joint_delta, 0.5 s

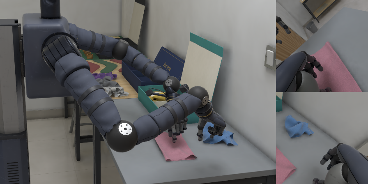R joints 33 44 -29 95 58 -66 15, 582 -247 925, -7 23 -97, 97 25 -1, 22, tips 15 21 124, 15 73 125, 6 43 74, -10 40 66, -21 39 60. L joints 72 17 -100 70 111 -44 -56, 524 -41 839, -1 -2 -100, 8 100 -2, 27, tips 15 -18 124, 15 -77 125, 7 -44 75, -10 -41 65, -22 -40 59. Torso joints 742. Base. Camera -38 -1567 1556, 25 92 -31, 97 -25 2

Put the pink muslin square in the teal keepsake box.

R499503504497511506486499t500499499i500500500m500500500r500500499l500500500 L493498502494499501493501t500500500i500500500m500500500r500500499l501500499 B500500500
